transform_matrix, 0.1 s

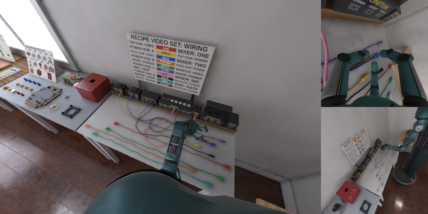R 386 -409 77, -27 -79 -54, -90 1 44, 30, tips 0 -23 152, 20 12 152, -20 12 153. Base. Head -18 50. Camera 104 -24 794, 61 -20 -76, -30 -95 0
matrix: 0.344 -0.898 -0.274 0.386 -0.607 0.010 -0.795 -0.409 0.717 0.439 -0.542 0.077; gripper: 0.030; thumb: 0.000 -0.023 0.152; index: 0.020 0.012 0.152; middle: -0.020 0.012 0.153
base: 0.000 0.000 0.000
head: -0.308 0.869

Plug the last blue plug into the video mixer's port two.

matrix: 0.227 -0.886 -0.404 0.371 -0.655 0.168 -0.737 -0.410 0.721 0.432 -0.542 0.063; gripper: 0.029
